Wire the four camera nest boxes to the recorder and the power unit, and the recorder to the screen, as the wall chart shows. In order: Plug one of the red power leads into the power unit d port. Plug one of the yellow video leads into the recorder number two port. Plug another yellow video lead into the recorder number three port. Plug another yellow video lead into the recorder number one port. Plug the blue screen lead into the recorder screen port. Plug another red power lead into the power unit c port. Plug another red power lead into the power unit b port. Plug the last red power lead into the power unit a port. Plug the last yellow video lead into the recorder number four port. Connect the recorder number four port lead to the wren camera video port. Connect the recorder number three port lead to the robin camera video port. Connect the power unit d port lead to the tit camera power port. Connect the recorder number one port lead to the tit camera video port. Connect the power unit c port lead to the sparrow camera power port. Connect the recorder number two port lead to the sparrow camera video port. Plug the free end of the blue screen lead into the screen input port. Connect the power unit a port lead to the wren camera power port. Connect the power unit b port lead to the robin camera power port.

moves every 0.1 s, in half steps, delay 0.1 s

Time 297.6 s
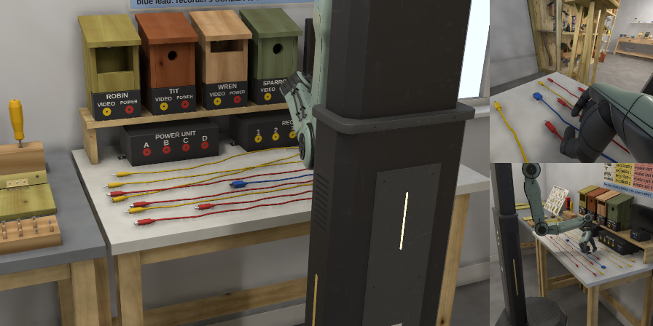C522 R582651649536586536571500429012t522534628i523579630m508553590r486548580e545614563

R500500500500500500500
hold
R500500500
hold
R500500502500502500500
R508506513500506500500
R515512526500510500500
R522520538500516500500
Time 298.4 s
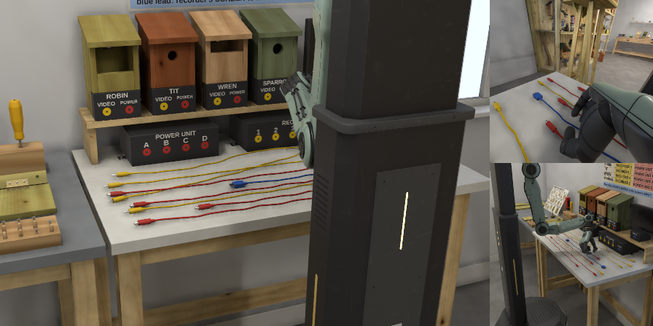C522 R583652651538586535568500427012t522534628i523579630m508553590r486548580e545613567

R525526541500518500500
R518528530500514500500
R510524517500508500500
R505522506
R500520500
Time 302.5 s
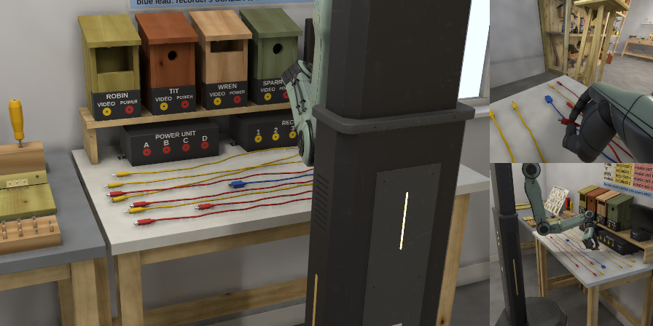C522 R582643655533586539577500436000t522541629i525566631m508554576r486551568e545613566

R458460499500468500500t501505498
R441466497500466500500
R427476498500466500500t501506497i501494497
R417484497498466500500t501507497i501493496
R409490498498464500500t501508496i501492495
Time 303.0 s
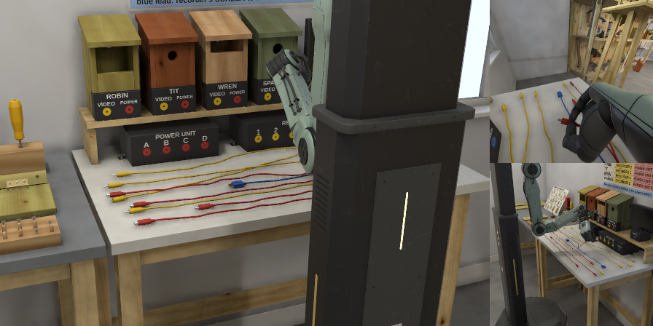C522 R564634655518586547594499466000t522542628i525566631m508554576r486551568e544614557

R405492497500464502500t502509496i502491495
R403494495500466502500t502510495i502490494
R402496491498468502500
R404500491498468502500
R402502491498470502500
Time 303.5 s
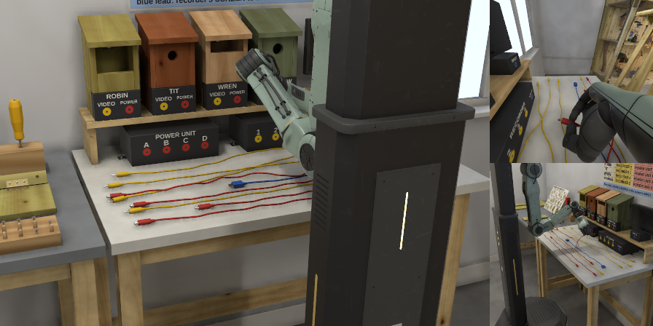C522 R539632654504587550600499494000t522542628i525566631m508554576r486551568e545614553

R402502491498472502500
R402504491498474502500
R402508489498476502500
R402514487500482502500
R404518487500488502500
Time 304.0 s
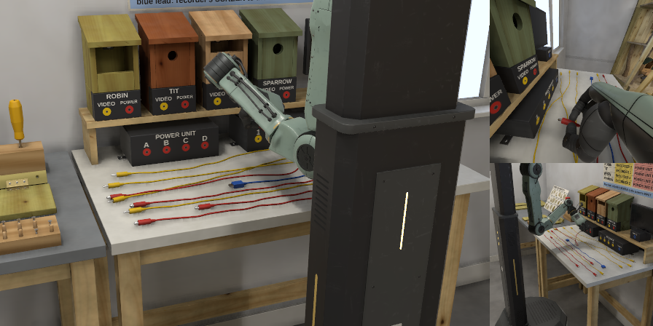C522 R511633651492587548598499518000t522542628i525566631m508554576r486551568e543614555

R404524487498492500500
R406532490498494502500
R414546502498490502500
R425556513498486502500
R450552520498486502500
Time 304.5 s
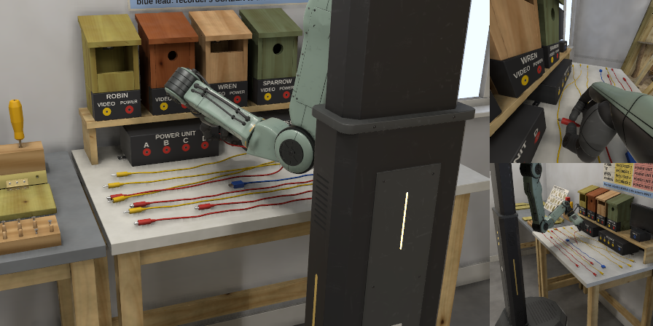C522 R486643650488587547596499527000t522542628i525566631m508554576r486551568e533613561

R472544521498486502500
R488530517500490502500
R495516511
R498508504500498500500
Rt501507497i501492496
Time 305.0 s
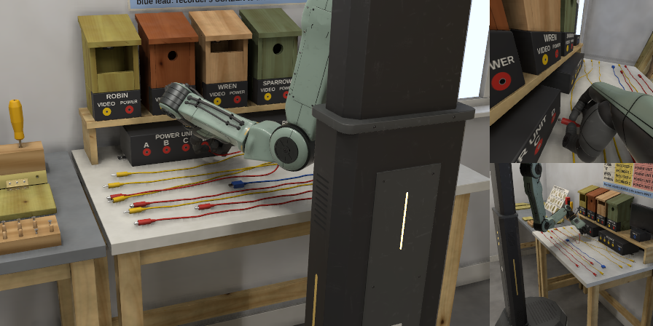C522 R480651654483587546594499535000t522542628i525566631m508554576r486551568e531612562

Rt501505499i501495498
hold
hold
Ri501494497
hold
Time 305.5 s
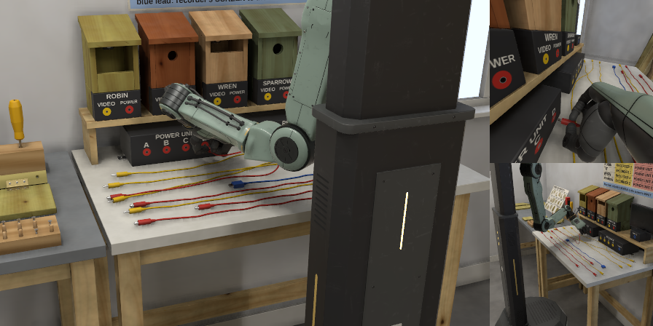C522 R480652654483587546593499535000t522542629i525566631m508554576r486551568e531612562

R499498506498500502500
R497498512498502502500
R497498510
R499500506
R498500504
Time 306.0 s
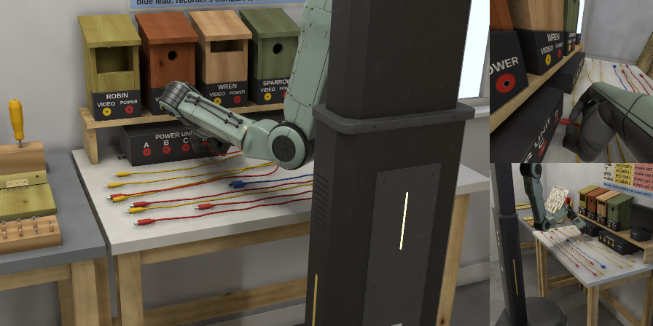C522 R479651656483588545594500535000t522542629i525566631m508554576r486551568e529612564

R498500504
R499500506
R497500506
Rt501506498
Rt501507497i501492496
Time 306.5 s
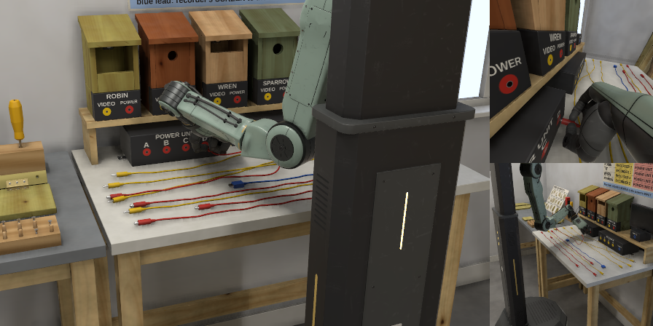C522 R479651657483588545594500535000t521542629i525566631m508554576r486551568e529612565

Rt502508496i502491495
Rt502509496
Rt502510495i502489494
Rt502511495
hold
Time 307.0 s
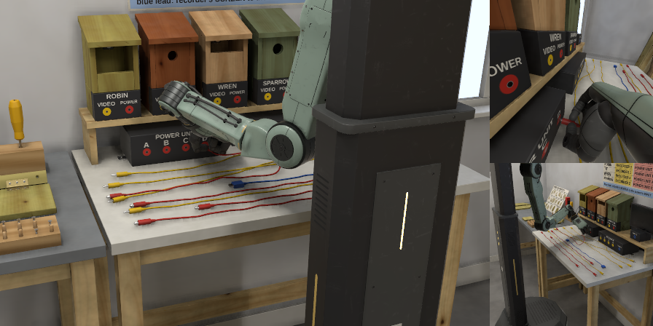C522 R479651657483588545594500535000t521542629i525566631m508554576r486551568e529612565

hold
hold
R498498502
R496498504t503516492i504484490
R495498509t503520489i504480487
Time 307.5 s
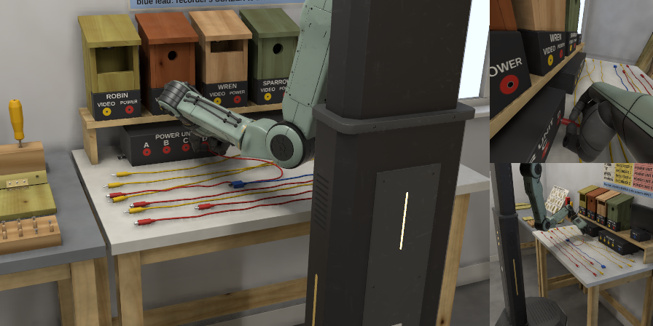C522 R479651657483588545594500535000t521542629i525566631m508554576r486551568e529612565

R493498513t504520489
R492498515t504520489
R490498517i504479486
R490498517
R490498517
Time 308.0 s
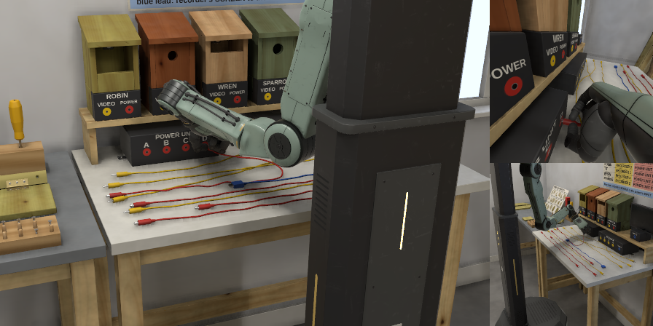C522 R479651658483588545594500534000t519543628i525567632m508554576r486551568e528612566

hold
hold
R493498511
R495498509
hold
R495498507
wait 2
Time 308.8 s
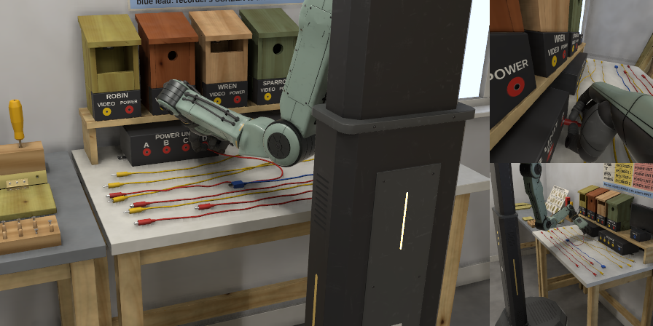C522 R478651659483588545594500534000t518543628i525567632m508554576r486551568e527611566

R496498502t504510495i502489493
R498500498t500501500i500499500
R499502494t500499500i500501500
R503504488
R505508477t500499500i500501500
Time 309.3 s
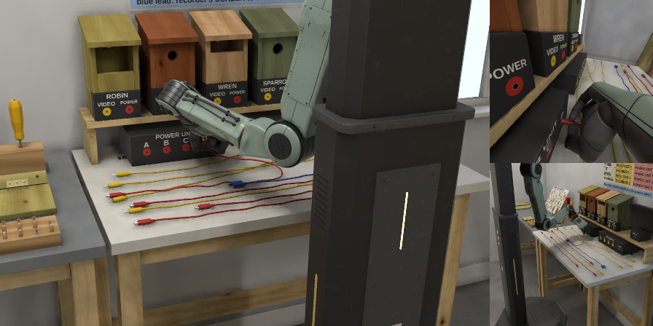C522 R478651658483587545594500535000t519542628i525568632m508554576r486551568e528612565

R507512471t504504499i500495497m500498514r501497512
Rt504509497i501490495m500498510r500497509
Rt504513494i502487492m500500504r500499503
Rt502509496i502491495m500500496
R498500502t502509496i502490494r500500497
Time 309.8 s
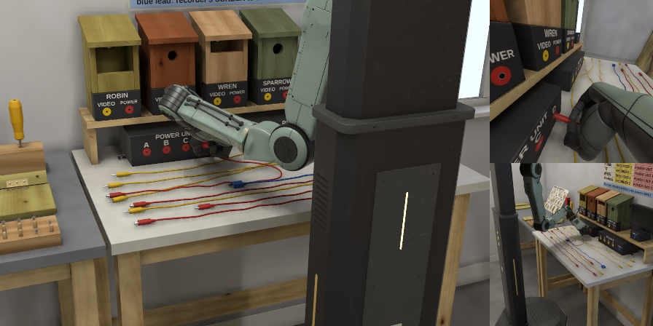C522 R479653654483588545594500534000t521546627i525565630m508553583r486549574e530612563

R496498504t503510495i503488493m500500496r500501497
R495496507t503513494i503486492m500500496r500501497
R493494513t503514493i502484490r500501497
R488494517t502515492i500482488m500501497r500501497
R486496520t504517491i504480487
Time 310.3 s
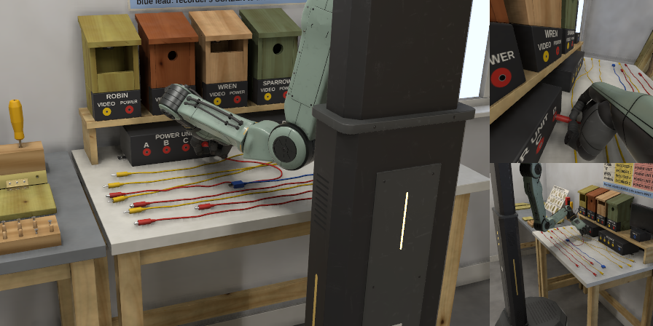C522 R479653655483588545594500534000t520547626i525566631m508553578r486550569e529612564

R486496522m500501498r500501498
R490498517m500501499
R490498515r500501499
R491498511
R495498507
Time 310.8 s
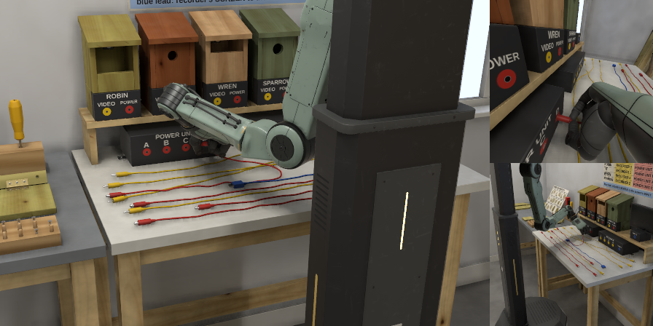C522 R479652655483588545594500534000t520548626i525566631m508554576r486552567e529612564

hold
R495498507
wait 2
R494498505t505514493i504483489m500500501r500499501
R496498502t504504498i502494494m500499506r500498505
Rt502491502i499508499m500500507r500500508
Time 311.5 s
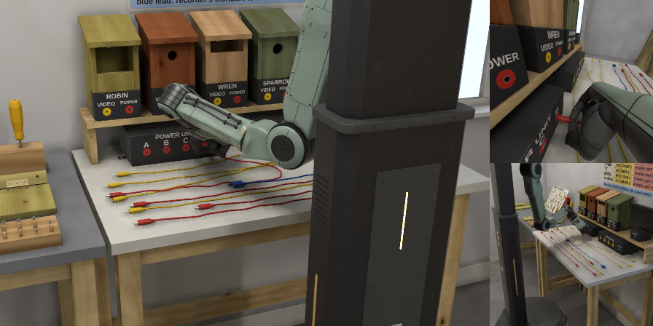C522 R479652655483588545594500534000t520547627i525566631m508554577r486551568e529612564

R496498502t502486504i499513500m500499511r500498510
R498490498500494500500t502485504i498513500m500499509r500498508
R503482490500490500500t501493500i499507500
R507472477500484500500t500499499
R506464465502476500500i500499500
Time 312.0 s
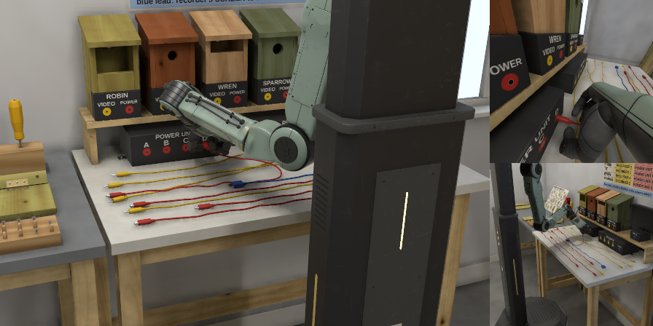C522 R479649654480588544592501540014t523533629i523580630m508552590r486548580e531612563

R497456456502470500500
R485454453500468500500
R469462457500466502500
R457470461500464502500
R454478465500464500500
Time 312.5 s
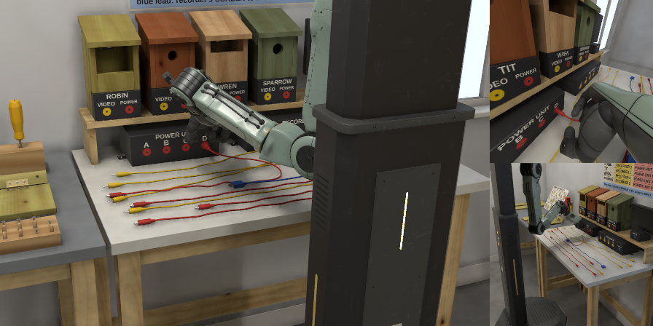C522 R472638640467587536574500568012t522534629i523579630m508552590r486548580e542614554

R456484471500466500500
R459490472500466502500
R461492474500464502500
R465496476500464502500
R465498476500464502500
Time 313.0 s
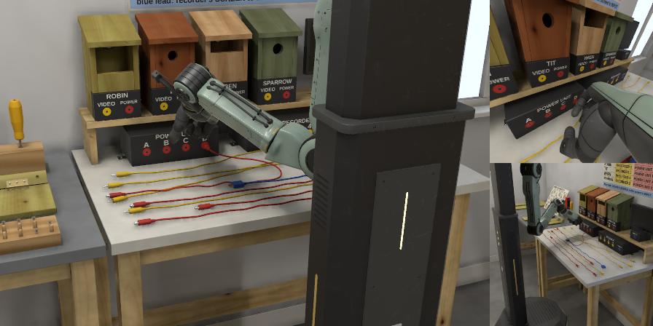C522 R460635632457587523547500588012t522534629i523579630m508552590r486548580e546614551

R465500476500464502500
R465500476500464504500
R463502476500466504500
R461502474500466502500
R457506473500464500500
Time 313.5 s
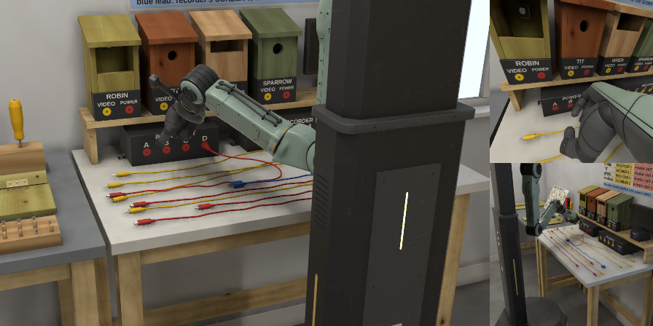C522 R451635626450586509518500598012t522534629i523579630m508552590r486548580e549614550

R454508471500464502500
R450514467498464502500
R450524467498466502500
R453538473498466502500
R459548478498466502500
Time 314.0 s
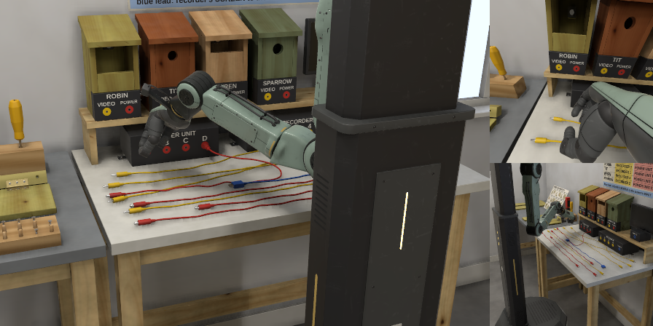C522 R437639616450586492485500599012t522534629i523579630m508552590r486548580e547614551

R470548485500472502500
R481542492500478502500
R489528495498486502500
R494514499
R498506500500498500500
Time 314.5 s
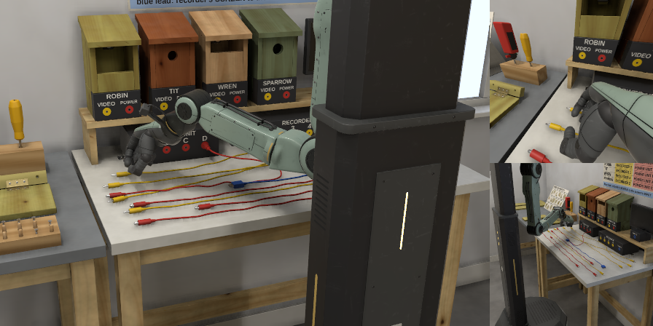C522 R431650613452586481464500593012t522534629i523579630m508552590r486548580e545614552

hold
hold
hold
R481514492500498500500
R462528482500496500500
R462534482
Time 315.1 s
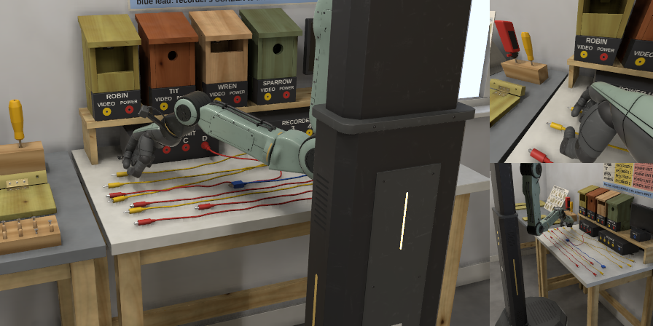C522 R429651612452586481463500593012t522534629i523579630m508552590r486548580e544614552

R477536489500498500500
R489530493
R498522498
R500512500
hold
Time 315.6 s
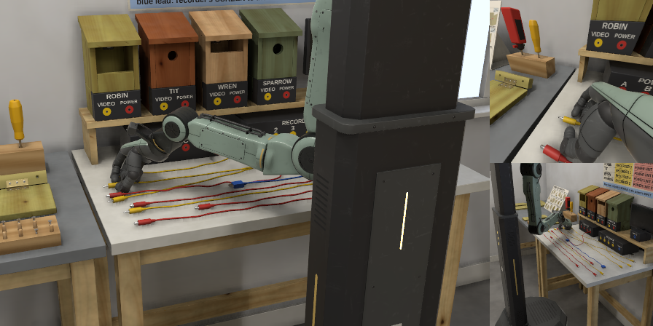C522 R423660609452586480461500592012t523534629i523579630m508552590r486548580e541614554

hold
R500504502
R500502502t499504500i500496500
hold
R500504500i500495500
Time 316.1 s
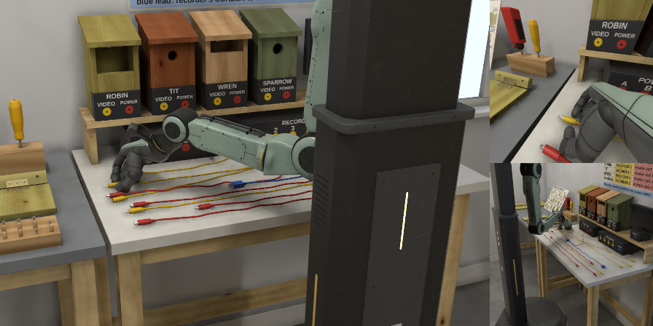C522 R423660609453586480461500592010t523535629i523577630m508552590r486548580e541614554

Rt499503500i500495500
hold
Ri500495500
Rt499502500i500495500
Rt499502500
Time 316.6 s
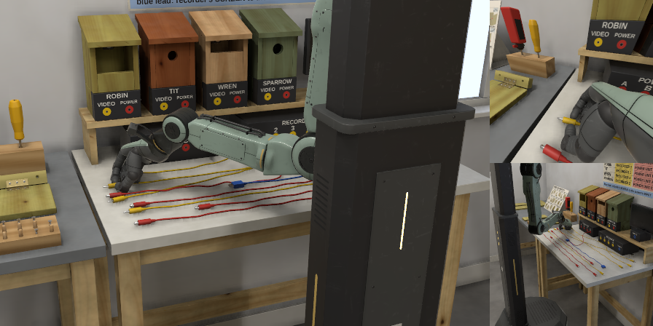C522 R423660609452586480461500592003t523539628i524570631m508552590r486548580e541614554

Rt499503500i500495500
R500498500t499501500i500498499
R502488502t500505498i501495497m500500497r500500497
R506474503500506500500t501509496i502491495m500499496r500500496
R511460505500512500500t501506498i501495498
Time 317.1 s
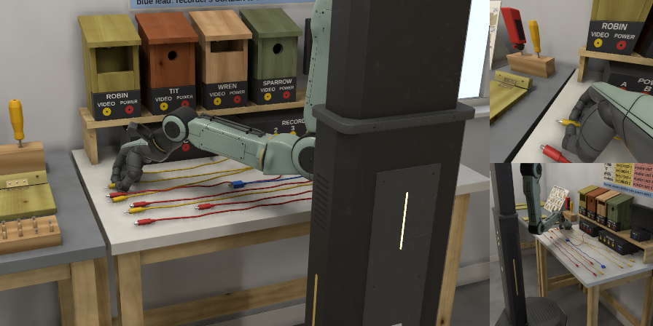C522 R423658609452586480462500592000t522541628i525566630m508552588r486548578e542614554

R517452506500516500500t501504499m500500496r500500496
R521452508500522500500t501505498m500500496
R519464506500520500500t501506497i501494497m500500496r500500497
R515476504500514500500t500507497i501493497m500500496r500501497
R508486503500508500500t500508497i501492496m500500496r500501497
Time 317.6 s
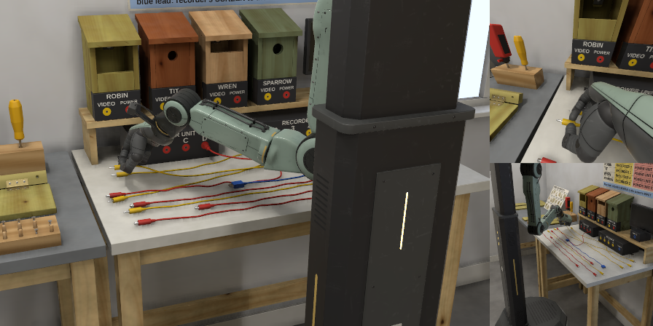C522 R428647611450585488477500597000t523541628i525566631m508552583r486548573e544614552

R504494502500504500500t500505498i501495497m500500496r500501497
Rt501504498i501496498r500501497
R500500500m500501498
Rr500501498
Rt500504498m500502499r500501499
